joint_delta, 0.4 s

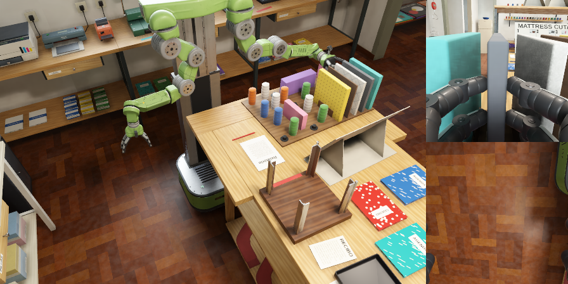R joints 80 -53 66 81 147 104 -23, 128 -473 806, 2 -14 -99, 0 99 -14, 126, tips 18 -74 147, 18 74 147, -18 74 147, -18 -74 147. L joints 93 24 43 7 126 -110 21, 302 733 1028, 100 4 0, 4 -100 0, 15, tips 18 15 146, 18 -16 146, -18 -16 146, -18 15 146. Torso joints 740. Base. Camera 1490 -528 2070, -67 25 -70, 40 91 -6

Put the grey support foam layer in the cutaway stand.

R500494512482507484507500t500500500i500500500m500500500r500500500 L501490506532500493529485t500494498i500509497m500509497r500492497 T504
